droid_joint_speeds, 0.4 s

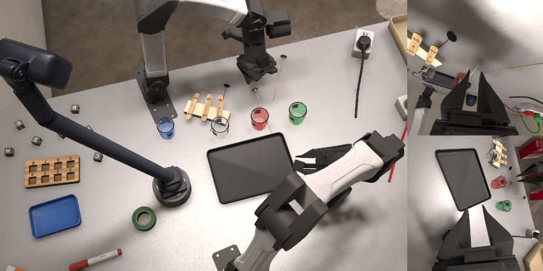R joints 14 18 92 79 51 23, 304 -116 141, -27 58 -77, 29 81 51, 30. L joints 14 5 115 58 64 -71, 323 197 55, -7 -44 -90, 99 5 -10, 22. Camera -25 -482 1280, 11 42 -90, 92 -39 -6

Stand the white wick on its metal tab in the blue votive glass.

[0.00, 0.00, 0.00, 0.00, 0.00, 0.00, 0.60, 0.02, 0.03, 0.02, -0.05, -0.08, -0.24, 0.71]
